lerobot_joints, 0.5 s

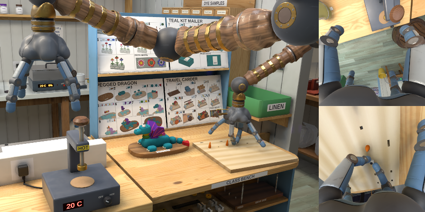R joints 83 84 -130 111 66 -58 132, 456 -513 898, -2 -3 -100, -7 -100 3, 13, tips 0 -17 179, 141 0 161, 0 16 179, -140 0 163. L joints -24 76 70 98 -77 -111 21, 676 448 1257, 0 0 -100, 0 -100 0, 195, tips 0 110 179, 110 0 179, 0 -110 179, -110 0 179. Torso joints 521. Base. Camera -66 1055 1490, 51 -82 -26, -84 -54 4
{"right_j1.pos": 82.8, "right_j2.pos": 84.0, "right_j3.pos": -129.7, "right_j4.pos": 111.0, "right_j5.pos": 65.9, "right_j6.pos": -57.9, "right_j7.pos": 132.0, "right_grip.pos": 7, "right_thumb_x.pos": 0.0, "right_thumb_y.pos": -16.9, "right_thumb_z.pos": 178.8, "right_index_x.pos": 140.9, "right_index_y.pos": 0.0, "right_index_z.pos": 161.3, "right_middle_x.pos": 0.2, "right_middle_y.pos": 15.7, "right_middle_z.pos": 178.6, "right_ring_x.pos": -140.0, "right_ring_y.pos": -0.1, "right_ring_z.pos": 162.9, "left_j1.pos": -23.7, "left_j2.pos": 75.6, "left_j3.pos": 70.1, "left_j4.pos": 97.9, "left_j5.pos": -77.5, "left_j6.pos": -111.1, "left_j7.pos": 20.6, "left_grip.pos": 100, "left_thumb_x.pos": 0.0, "left_thumb_y.pos": 109.8, "left_thumb_z.pos": 178.8, "left_index_x.pos": 109.7, "left_index_y.pos": 0.0, "left_index_z.pos": 178.8, "left_middle_x.pos": 0.0, "left_middle_y.pos": -109.8, "left_middle_z.pos": 178.8, "left_ring_x.pos": -109.8, "left_ring_y.pos": 0.0, "left_ring_z.pos": 178.8, "t1.pos": 521.1, "forward.pos": 0.0, "left.pos": 0.0, "turn_left.pos": 0.0}

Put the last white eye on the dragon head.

{"right_j1.pos": 77.8, "right_j2.pos": 87.8, "right_j3.pos": -123.3, "right_j4.pos": 114.7, "right_j5.pos": 71.4, "right_j6.pos": -63.3, "right_j7.pos": 135.6, "right_grip.pos": 5, "right_thumb_x.pos": 0.0, "right_thumb_y.pos": -15.8, "right_thumb_z.pos": 177.5, "right_index_x.pos": 139.4, "right_index_y.pos": 0.0, "right_index_z.pos": 162.8, "right_middle_x.pos": 0.2, "right_middle_y.pos": 13.6, "right_middle_z.pos": 177.4, "right_ring_x.pos": -142.4, "right_ring_y.pos": -0.1, "right_ring_z.pos": 160.6, "left_j1.pos": -23.6, "left_j2.pos": 75.6, "left_j3.pos": 70.2, "left_j4.pos": 97.8, "left_j5.pos": -77.4, "left_j6.pos": -111.0, "left_j7.pos": 20.6, "left_grip.pos": 100, "left_thumb_x.pos": 0.0, "left_thumb_y.pos": 109.8, "left_thumb_z.pos": 178.8, "left_index_x.pos": 109.7, "left_index_y.pos": 0.0, "left_index_z.pos": 178.8, "left_middle_x.pos": 0.0, "left_middle_y.pos": -109.8, "left_middle_z.pos": 178.8, "left_ring_x.pos": -109.8, "left_ring_y.pos": 0.0, "left_ring_z.pos": 178.8, "t1.pos": 522.0, "forward.pos": 0.0, "left.pos": 0.1, "turn_left.pos": 0.0}
